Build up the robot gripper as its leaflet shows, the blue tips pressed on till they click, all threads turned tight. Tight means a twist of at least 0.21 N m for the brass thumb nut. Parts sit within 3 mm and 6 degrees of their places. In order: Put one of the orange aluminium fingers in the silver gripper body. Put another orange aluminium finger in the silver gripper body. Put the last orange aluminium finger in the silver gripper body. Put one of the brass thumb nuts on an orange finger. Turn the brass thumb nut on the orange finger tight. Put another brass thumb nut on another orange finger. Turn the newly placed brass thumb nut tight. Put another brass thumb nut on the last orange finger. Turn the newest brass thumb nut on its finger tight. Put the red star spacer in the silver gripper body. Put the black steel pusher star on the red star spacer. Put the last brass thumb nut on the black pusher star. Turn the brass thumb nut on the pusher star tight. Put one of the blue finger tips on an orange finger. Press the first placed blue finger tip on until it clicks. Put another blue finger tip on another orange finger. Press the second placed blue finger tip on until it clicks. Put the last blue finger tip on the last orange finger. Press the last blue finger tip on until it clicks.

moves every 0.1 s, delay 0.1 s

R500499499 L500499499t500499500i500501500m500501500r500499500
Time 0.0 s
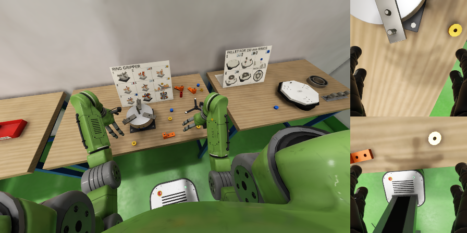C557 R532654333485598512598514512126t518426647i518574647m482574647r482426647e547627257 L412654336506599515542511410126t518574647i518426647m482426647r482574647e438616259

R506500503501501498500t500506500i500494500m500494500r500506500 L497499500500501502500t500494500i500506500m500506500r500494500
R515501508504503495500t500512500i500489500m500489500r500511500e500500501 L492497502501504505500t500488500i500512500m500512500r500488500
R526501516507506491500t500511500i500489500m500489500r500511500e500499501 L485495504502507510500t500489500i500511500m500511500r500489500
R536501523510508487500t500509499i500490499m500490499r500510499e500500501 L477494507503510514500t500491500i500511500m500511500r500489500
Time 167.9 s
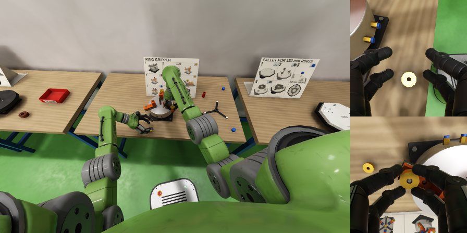C557 R496654371500600500401500511013t518485646i518514646m482511645r482486646e526601301 L458670343574566510513500401046t518531647i518469647m482469647r482531647e438613266

Rm500508501r500499500
Ri500501500m500509502
Ri500499500
Rm500509502
Rm500510502
hold
Rm500511502
R498500500500504500500m500512502
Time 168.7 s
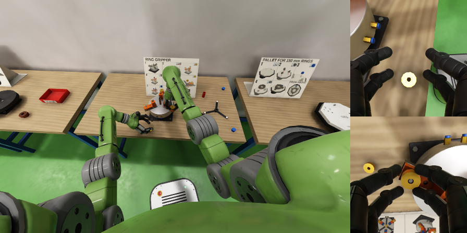C557 R496654371500600500401500511016t518484646i518516646m482513645r482484646e526601301 L458670343574566510513500401046t518531647i518469647m482469647r482531647e438613266

R497500500500510500500i500499500
R497500500500514499500m500512503
R497500500500517499500m500512503
R498501501499518500500
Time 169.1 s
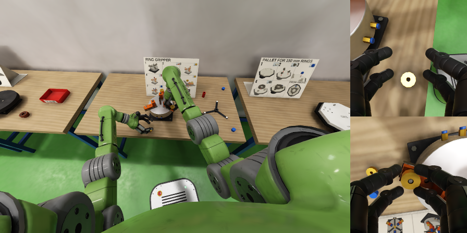C557 R496654372500600501403500523015t518484646i518515646m482515646r482484646e526601301 L458670343574566510513500401046t518531647i518469647m482469647r482531647e437613266

R498501501499518500500
R498501501499518500500
R498501500500519500500
R499500500500519499500
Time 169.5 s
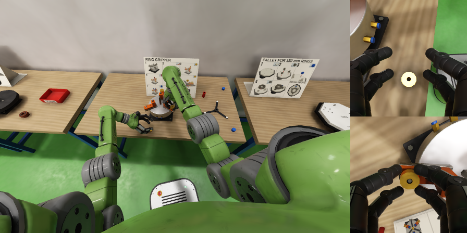C557 R496655372500600500414500551015t518484646i518515646m482518647r482484646e526599301 L458670343574566510513500401046t518531647i518469647m482469647r482531647e438613266

R499500499500518499500e498499502
R500499499500518500500m500501500e499503503
R501500499500518500500i500504501m500494499
R500500500500518500500i500505501m500492498
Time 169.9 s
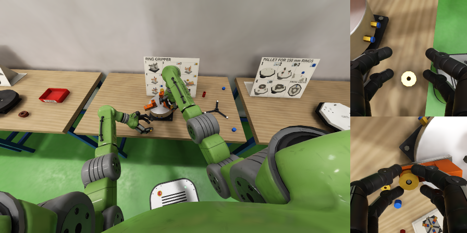C557 R496654371500600500431500572011t518484646i518511645m482525648r482484646e526598300 L459669343574566510513500401046t518531647i518469647m482469647r482531647e438612266

R500500501500518500500i500506501m500492498
R500500501499519500500i500508502
R500500501499519500500i500509502
R500500501500518499500i500510503
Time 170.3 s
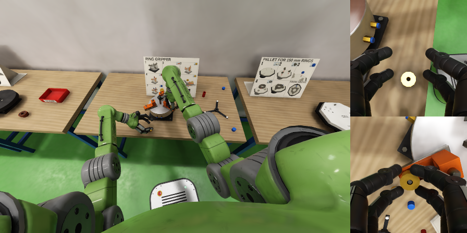C557 R496654371500600500452500588010t518484646i518510644m482517646r482484646e526597301 L458669343574566510513500401046t518531647i518469647m482469647r482531647e438612266

R500501501500516499500t500502501i500505503m500498501r500501501
R501501501500513500500t500504501i500501503m500496501r500503501
R501501502500510500500t500504500i500500502m500495500r500504500
R501500501t500505500m500494500r500505500
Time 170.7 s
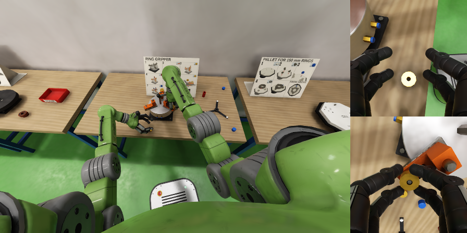C557 R496654371500600500470500595007t518485647i518509645m482515647r482485647e526596300 L459669343574566510513500401046t518531647i518469647m482469647r482531647e438612266

Rt500504498i500498499m500494497r500505498
Rt500509496i500490495m500486494r500514494
Rt500514493i500482490m500478489r500522489
hold
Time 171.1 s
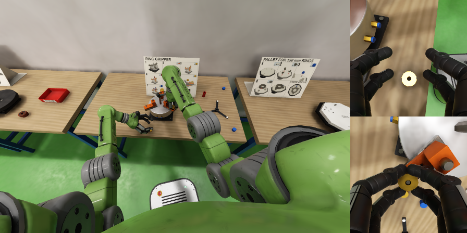C557 R496654371500600500475500597000t519492645i518505645m482510646r482488646e526595300 L459669343574566510513500401046t518531647i518469647m482469647r482531647e438612265

Rt500511495i500483491m500480490r500521490
Ri500486492m500483491r500519491
R501499498500504500500t499507497i500488494m500485493r500517492
R501499498500520500500t499505498i500490495m500487494r500515493
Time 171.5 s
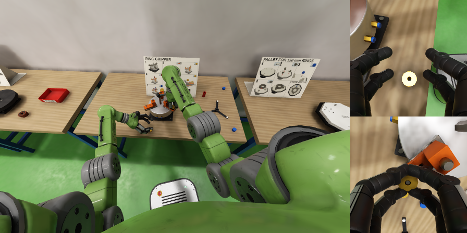C557 R496654371500600500475500597000t520496643i518503644m482507645r482490645e526595300 L459669343574566510513500401046t518531647i518469647m482469647r482531647e438612265

R501499499500537500500t499503499i500492496m500489495r500513495
R501499499500545500500t499502499i500493497m500491496r500512496
R501499498500546500500t499502499i500495498m500492497r500510496
R501499498500546500500t499501500i500495499m500493498r500509497
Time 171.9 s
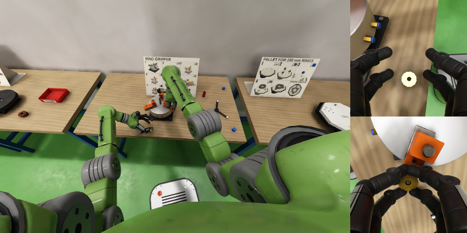C557 R496654371500600500520500598000t520495644i518503644m482507645r482490646e526593300 L459669343574566510513500401046t518531647i518469647m482469647r482531647e438612265

R501499499501547500500t499500500i500496499m500494497r500507497
R501499499501547500500t499500500i500497499m500495498r500506498
R501499498500544500500t499499500i500499499m500496498r500504498
R501499498500528500500i500501500m500497499r500503499
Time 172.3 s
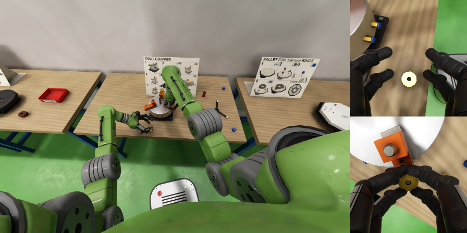C557 R496654371500600500583500556000t519493645i518503645m482510646r482490646e526591300 L459669343574566510513500401046t518531647i518469647m482469647r482531647e438612265

Rt499499501m500497499r500502499
Rt500501500m500495498r500503499
Rt500503499i500498499m500493497r500505498
R501500498500499500500t500503499m500493498
R501500498500495500500t500500499i500502501m500497499r500502499e499507502 Le499499502
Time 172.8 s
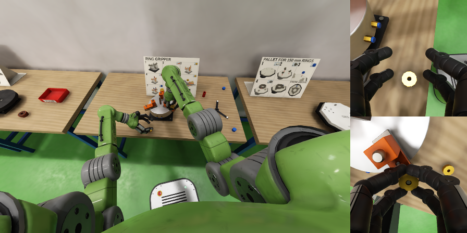C557 R496654371500600500591500541000t519492646i518504645m482511646r482490646e526591300 L459669343574566510513500401046t518531647i518469647m482469647r482531647e438612265

R501499498500489500500t500495500i500509502m500503500r500496500
R501498499500487500500t500491501i500513502m500507500r500492501
R501498499500487500500i500514501m500508500r500492500
R502498499500492500500i500513501m500507500r500494500
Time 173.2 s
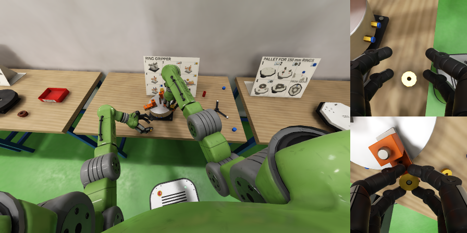C557 R496653371501600500585500553005t519487646i518508645m482513646r482487646e526592300 L459668343574566510513500401046t518531647i518469647m482469647r482531647e438611265

Ri500506501m500503500r500498500
Ri500501500
Ri500499500m500499500
hold
Ri500499500
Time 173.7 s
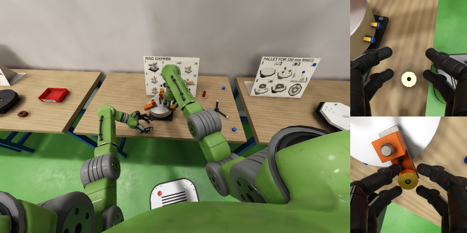C557 R496653371501600500581500558020t519482647i518519646m482518646r482482647e526592300 L459668343574566510513500401046t518531647i518469647m482469647r482531647e438611265

R500498499500495500500
R500496499500487500500
R501495499500475500500
R501497498500461500500
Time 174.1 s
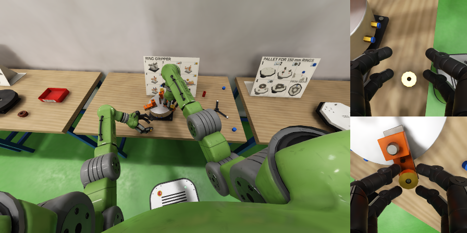C557 R496652371501600500576500565020t519482647i518518646m482518646r482482647e526592300 L459668343574566510513500401046t518531647i518469647m482469647r482531647e438611265

R501499498500452501500
R500499499500449501500
R501501499500456500500t500506499i500495500m500496500r500505500
R501504499500468500500
